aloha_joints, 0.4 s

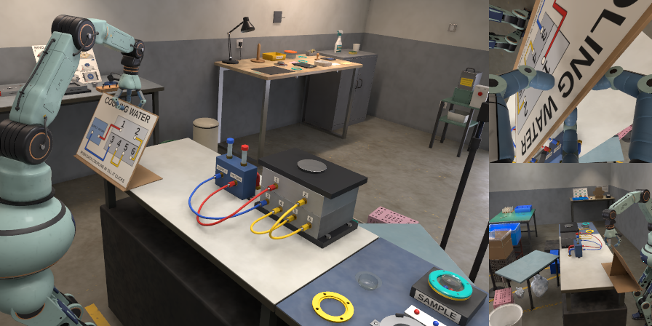R joints -30 29 76 0 76 27, 461 281 1098, -12 0 -99, 99 6 -12, 41, tips 0 -28 133, 25 14 133, -25 14 133. Torso joints 298. Base. Camera -312 -1240 1612, 64 66 -40, 74 -67 7
[-0.526, 0.509, 1.321, 0.004, 1.319, 0.469, 0.29, 0.000, -0.028, 0.133, 0.025, 0.014, 0.133, -0.025, 0.014, 0.133, 0.298, 0.000, 0.000, 0.000]

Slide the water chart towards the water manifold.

[-0.526, 0.509, 1.321, 0.004, 1.319, 0.469, 0.18, 0.000, -0.022, 0.133, 0.018, 0.010, 0.133, -0.017, 0.010, 0.133, 0.298, 0.000, 0.000, 0.001]
